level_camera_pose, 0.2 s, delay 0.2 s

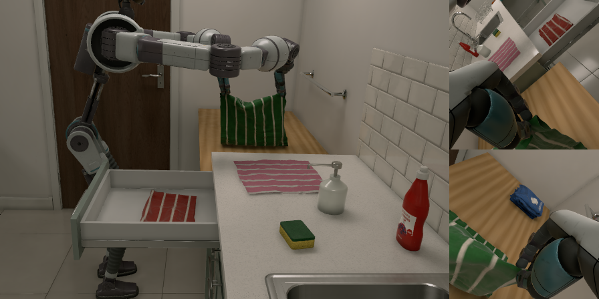R 301 412 2050, 16 99 0, -5 1 100, 0, tips 22 51 150, 30 70 153, 6 71 153. L 19 413 2032, 19 98 0, -7 2 100, 0, tips 21 -51 151, 29 -69 153, 6 -70 153. Base. Camera 1503, 2 33 94, 100 -5 0
R575603763516599500495501600000t500500500i500500500m500500500 L505603758519598500493502600000t500500500i500500500m500500500 B500500500

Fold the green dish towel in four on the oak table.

R576612752513599500495501600000t500503499i500498499 L505612748517599500493501600000t502497499i500504499
